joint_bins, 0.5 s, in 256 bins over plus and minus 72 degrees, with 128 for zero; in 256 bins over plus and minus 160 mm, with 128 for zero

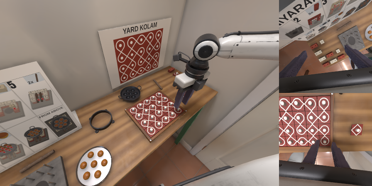R joints 119 63 -120 117 99 -81 38, 398 -293 66, 1 0 -100, 21 -98 0, 40. L joints 31 117 -8 117 123 -100 21, 275 430 238, 0 0 -100, 0 -100 0, 128. Torso joints 328. Base. Head -16 45. Camera 148 -22 450, 68 -19 -71, -27 -96 0

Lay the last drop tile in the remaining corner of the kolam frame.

135 133 133 116 134 114 112 81 128 128 128 128 128 128 128 255 128 128 128 128 128 128
